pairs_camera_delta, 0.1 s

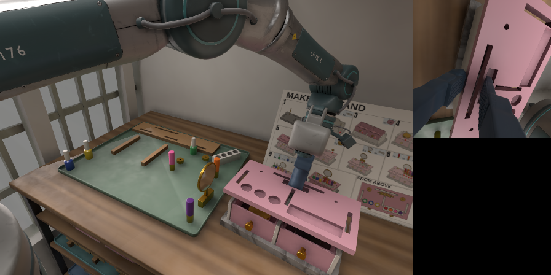R 218 111 553, -26 95 18, -50 2 -86, 27. Base. Camera 483, 4 -87 -49

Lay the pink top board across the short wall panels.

position x=-1 y=+2 z=+0 rotation rx=-0.2 ry=-0.1 rz=+0.1 grip=-27
